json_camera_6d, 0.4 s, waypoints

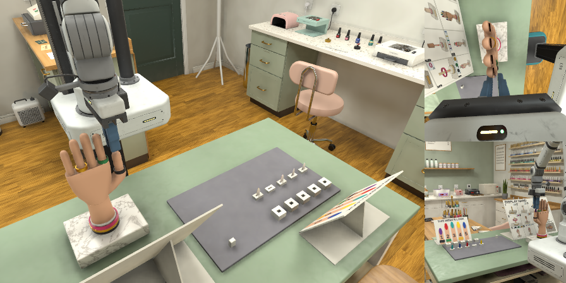R -213 4 624, -1 81 58, -59 -47 66, 11. Base. Camera 1478, 0 -81 -58
{"arm": {"position": [-0.213, 0.004, 0.624], "rotation": [-0.808, 0.335, -0.484, -0.589, -0.473, 0.655], "gripper": 0.011}, "base": [0.000, 0.000, 0.000]}

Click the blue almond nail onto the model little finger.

{"arm": {"position": [-0.204, -0.015, 0.615], "rotation": [-0.808, 0.335, -0.484, -0.589, -0.473, 0.655], "gripper": 0.014}, "base": [0.000, 0.000, 0.000]}
